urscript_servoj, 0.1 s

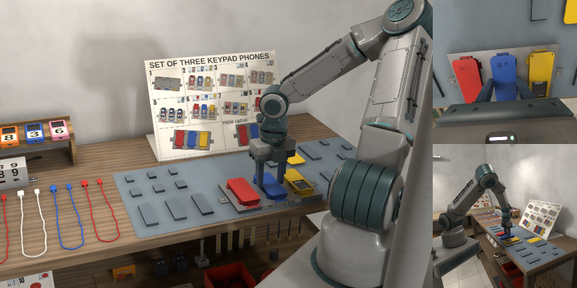R joints -98 -47 -116 127 -62 49 53, 398 -202 36, 0 -1 -100, -47 -88 1, 49. Torso joints 531. Base. Camera -242 778 716, 58 -68 -44, -76 -65 2
servoj([-1.7137, -0.8199, -2.0159, 2.2168, -1.0886, 0.8527, 0.9232])
rq_move(140)
set_torso([0.531])
set_base([0.000, 0.000, 0.0000])

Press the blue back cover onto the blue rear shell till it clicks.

servoj([-1.7300, -0.8362, -2.0416, 2.2170, -1.1136, 0.8381, 0.9398])
rq_move(152)
set_base([0.000, 0.000, 0.0004])
